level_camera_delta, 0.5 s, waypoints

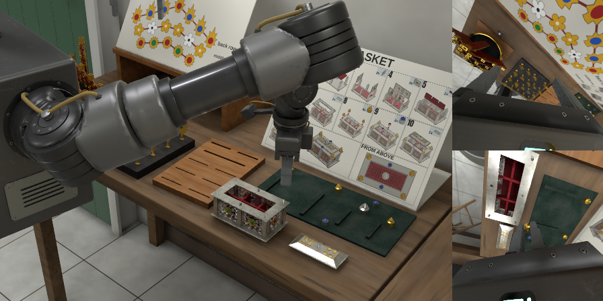R 127 681 1009, 0 100 1, 15 -1 99, 13. L -221 500 1483, 0 100 0, 98 0 -20, 110. Base. Camera 788, 0 52 85, 100 -1 0

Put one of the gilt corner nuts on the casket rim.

R494509473499472500487 L500500500 B500500500
